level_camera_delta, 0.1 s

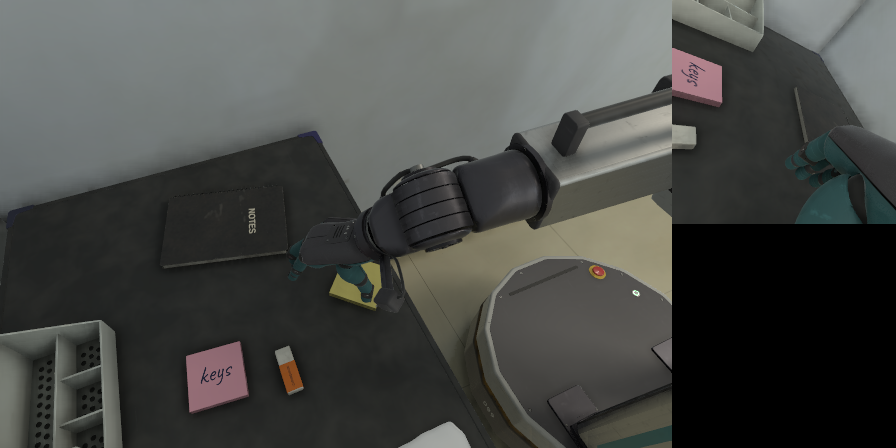R -12 509 277, 1 100 0, -94 1 35, 93, tips 15 -10 122, 21 103 119, 4 105 123, -13 105 119, -28 102 98. Camera 1299, 0 80 60, 100 0 0

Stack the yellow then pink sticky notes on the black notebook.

R506501503t500500500i500500500
